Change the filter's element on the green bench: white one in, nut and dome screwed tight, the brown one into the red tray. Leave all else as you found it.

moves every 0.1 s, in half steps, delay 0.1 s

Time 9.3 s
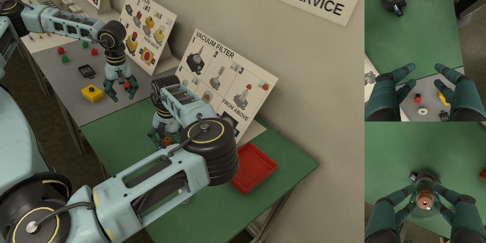C545 R491668392500600500597500476034t519474630i519525630m481526630r481473630e512592321 L450651431500600500404500471036t519526631i519474631m481474631r481526631e374589441

R497498497500340500500
R497498497500340500500
R497498497500340500500
R498498494500340500500
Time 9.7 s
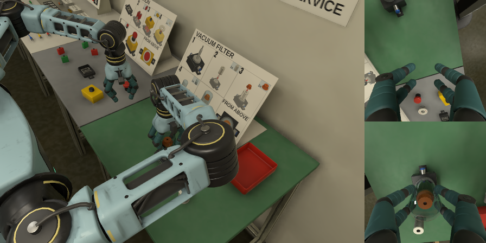C545 R491668392500600500582500558034t519475630i519525630m481526630r481473630e512593321 L450651431500600500404500471036t519526631i519474631m481474631r481526631e374589441

R498498494500340500500
R498498494500350500500t499513496i501477492m501477492r501524492
R498500496500392500500t500505499i500492498m500492498r500508498
R498500496500448500500t500499500i500501500m500501500r500499500
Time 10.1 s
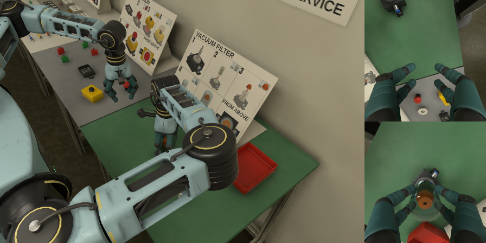C545 R490668392500600500511500599035t519474630i519525630m481526630r481473630e513595320 L450651432500600500404500471036t519526631i519474631m481474631r481526631e374589441

R498500496500524500500t500497500i500503500m500503500r500497500e497494503
R498500496500586500500t500495500i500504500m500504500r500495500
R499500498500626500500t499493500i500507500m500505500r500494500
R501498497501644502500t499495501i500507500m500505500r500494500
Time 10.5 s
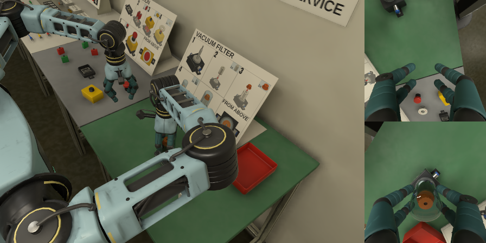C545 R490668391500600500522500598042t519471630i519529630m481531631r481469630e513595320 L450651431500600500404500471036t519526631i519474631m481474631r481526631e374589441

R501498497501650502500r500497500
R501498497501652502500i500502501m500502501
R501498497500652500500m500500501r500500501
R501498497500654500500e497490503
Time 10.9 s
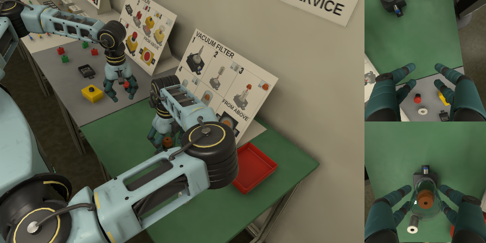C545 R490668391499600500586500552052t519466631i519535631m481535631r481466630e513594320 L450651431500600500404500471036t519526631i519474631m481474631r481526631e374589441

R499498498500654500500i500499500m500499500
R499498498502654499500
R498500496500652500500
R500500496500652500500e495486504
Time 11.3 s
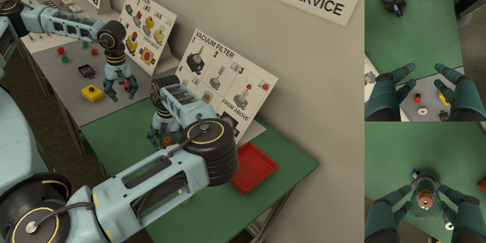C545 R490668392500600500596500471052t518466631i519534631m481534631r481465631e512593321 L450651431500600500404500471036t519526631i519474631m481474631r481526631e374589441

R500500496500652500500
R500498496500652500500
R498498496500652500500
R498498496500652500500
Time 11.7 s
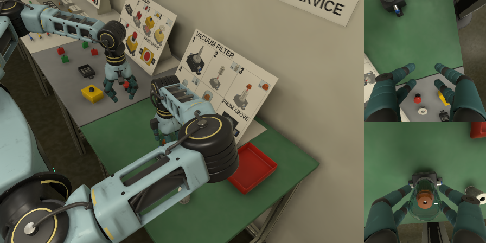C545 R491668391500600500544500410051t518466631i519534631m481534631r481466631e512590321 L450651431500600500404500471036t519526631i519474631m481474631r481526631e374589441

R499498498500654500500
R499498498500646500500t500506500i500494500m500494500r500506500e492482506
R499498498500612500500t500502500i500497500m500497500r500503500
R498500496500570500500t500509498i500486497m500486497r500514497
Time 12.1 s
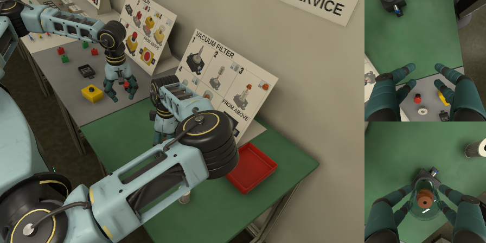C545 R490668391500600500473500404050t518467631i519533631m481533631r481466631e511588321 L450651431500600500404500471036t519526631i519474631m481474631r481526631e374589441

R499498498t500505500i500495500m500495500r500506500
Rt500500501i500495500m500495500r500505500
Rt500505500i500491499m500491499r500509499
Rt500514496i500478493m500478493r500522493
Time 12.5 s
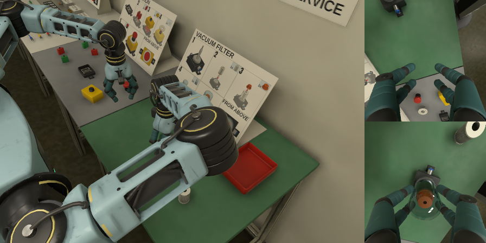C545 R490668391500600500446500416042t519470631i519528631m481528631r481471631e510587322 L450651431500600500404500471036t519526631i519474631m481474631r481526631e374589441

Rt500523492i500468487m500468487r500533487
hold
R500498496500492500500t500519494i500471489m500471488r500530488
R500498496500452500500t500516495i500474490m500474490r500526490
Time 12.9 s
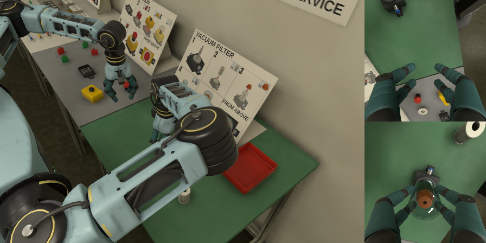C545 R490668391500600500446500416037t519473630i519526631m481526631r481474631e510587322 L450651432500600500404500471036t519526631i519474631m481474631r481526631e374589441

R499498494500406500500t499515496i500476492m500476492r500524492
R499498494502370499500t499514496i500477492m500478492r500523492
R500498496502352499500t499513497i500479493m500479493r500522493
R500498496502346499500m500480493r500521493
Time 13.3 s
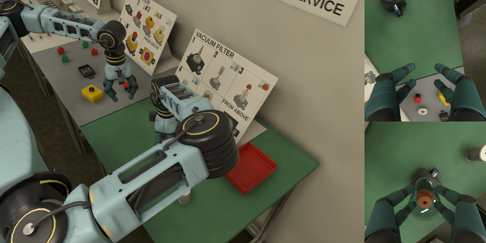C545 R490668391500600500481500402037t519473630i519526631m481526631r481473631e511588321 L450651432500600500404500471036t519526631i519474631m481474631r481526631e374589441

R500498496500342500500t499512497i500480494m500480494
R500498496500342500500m500481494r500520494e503514501
R500498496500342500500
R501498497502342499500i500481494
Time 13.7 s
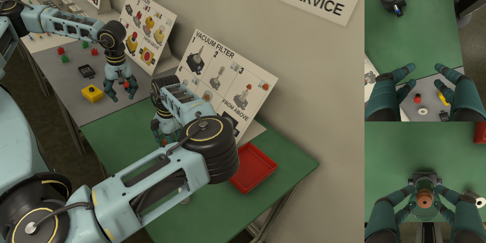C545 R491668391500600500568500427038t519472630i519526631m481526631r481473631e512591321 L450651432500600500404500471036t519526631i519474631m481474631r481526631e374589441

R499498498502342499500t500512497r500519494
R499498498502342499500
R499498498500344500500m500482494
R499498498500344500500e500506500
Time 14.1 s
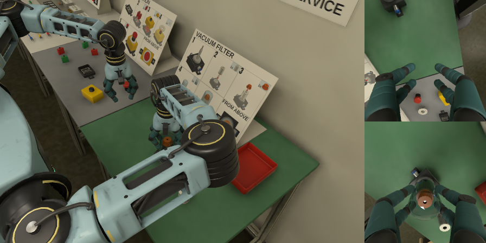C545 R491668391500600500600500504038t519473630i519527631m481526631r481473631e513593320 L450651431500600500404500471036t519526631i519474631m481474631r481526631e374589441

R499498498500342500500
R499498498500342500500
R498498496500342500500
R498498496502342499500
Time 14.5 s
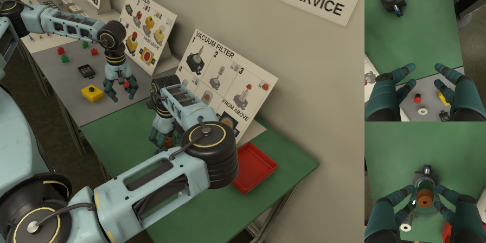C545 R491668391500600500563500578038t519473630i519527631m481526631r481473631e513594320 L450651431500600500404500471036t519526631i519474631m481474631r481526631e374589441

R497498497500350500500t499509498i500486496m500486496r500514496
R498498496500392500500t500503499i500495499m500495499r500505499
R498498496500450500500t500499500i500501500m500501500r500499500
R498498496500526500500t500497500i500503500m500503500r500497500e497492503
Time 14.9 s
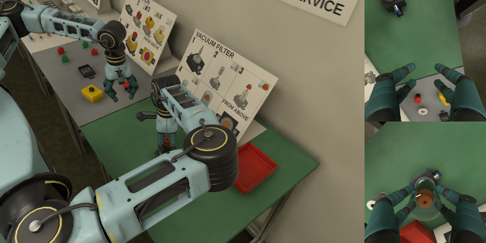C545 R491668392500600500495500600039t519472630i519528631m481527631r481473631e513596320 L450651431500600500404500471036t519526631i519474631m481474631r481526631e374589441

R498498496500588500500t500495500i500504500m500505500r500495500
R498498496500628500500t500494500i500505500m500506500r500493500
R501500497500646500500t500496501i500505500m500506500
R500500496500654500500i500503500m500503500r500497500 L501498497
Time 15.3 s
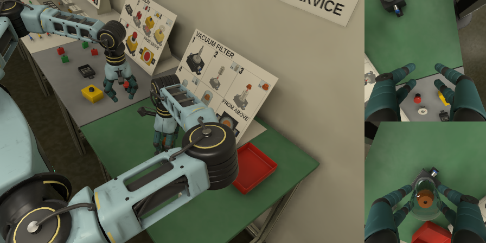C545 R490668391500600500536500593049t519467630i519532631m481532631r481467631e513595320 L449651431500600500404500471036t519526631i519474631m481474631r481526631e374589441

R501500497500656500500
R498498496500656500500
R498498496502656499500
R498498496502656499500e497488503
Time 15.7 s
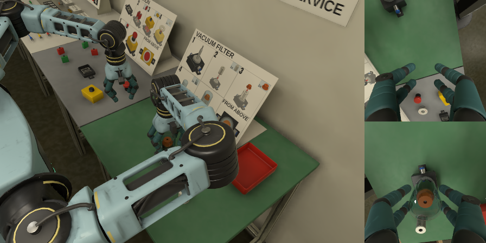C545 R491668391500600500594500535052t519466631i519534631m481534631r481466631e513594320 L450651431500600500404500471036t519526631i519474631m481474631r481526631e374589441

R499498498502656499500
R499500498501656502500
R498500496501656502500
R498500496501656502500e495488504
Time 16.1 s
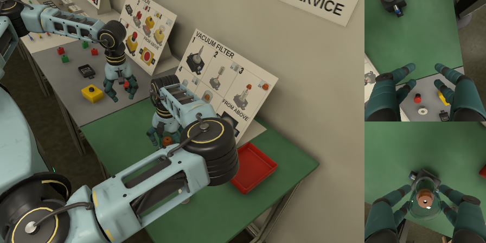C545 R491668391500600500588500453052t519466631i519534631m481534631r481466631e512592321 L450651431500600500404500471036t519526631i519474631m481474631r481526631e374589441

R498498496500654500500
R499498498500654500500
R499498498500656500500
R501498497500656500500
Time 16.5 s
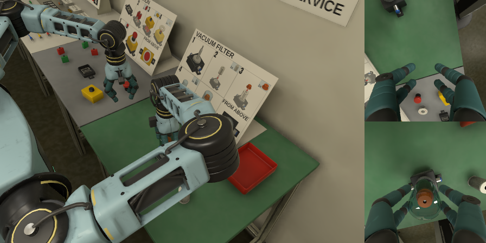C545 R490668391500600500524500403052t519466631i519534631m481534631r481466631e512590321 L450651431500600500404500471036t519526631i519474631m481474631r481526631e374589441

R501498497500650500500t499506500i500494500m500494500r500506500e492484508
R499498498500612500500t499502500i500498500m500498500r500502500
R499500498500570500500t500506499i500491499m500491499r500509499
Rt500505500i500495500m500495500r500505500
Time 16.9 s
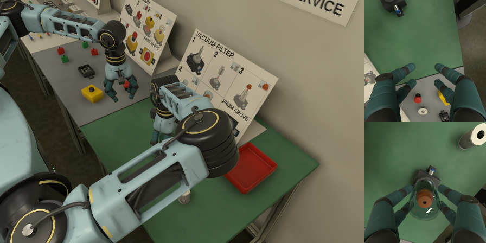C545 R491668391500600500452500412046t518469631i519531631m481532631r481468631e511587321 L450651431500600500404500471036t519526631i519474631m481474631r481526631e374589441

hold
R498498496500504500500t500500501i500500501m500500501r500500501
Rt500505499i500492499m500492499r500508499
Rt500510497i500484496m500484496r500516496
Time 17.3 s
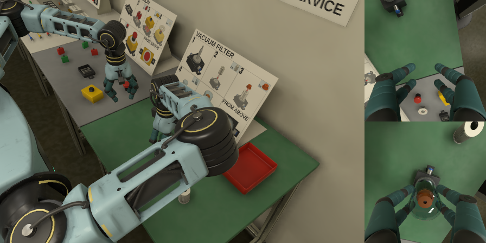C545 R490668391500600500444500417041t519471632i519528631m481528631r481471631e511587322 L450651431500600500404500471036t519526631i519474631m481474631r481526631e374589441

Rt500514496i500480494m500480494r500521494
R500500496500492500500
R500498496500452500500
R500498496500406500500
R500498496500368500500
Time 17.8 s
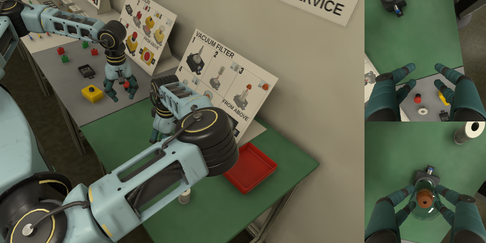C545 R490668391500600500446500416037t519473631i519526631m481526631r481473631e511587322 L450651432500600500404500471036t519526631i519474631m481474631r481526631e374589441

R500496496500350500500
R500496496500344500500
R500496496500344500500e503508497
R500496496502342499500
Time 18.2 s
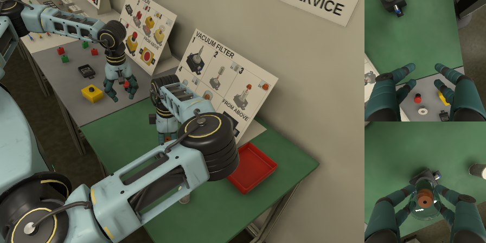C545 R491668391500600500520500402037t519473631i519526631m481526631r481473631e512590321 L450651432500600500404500471036t519526631i519474631m481474631r481526631e374589441

R500496496502342499500
R500494496500342500500
R498494496500342500500
R499494498500342500500
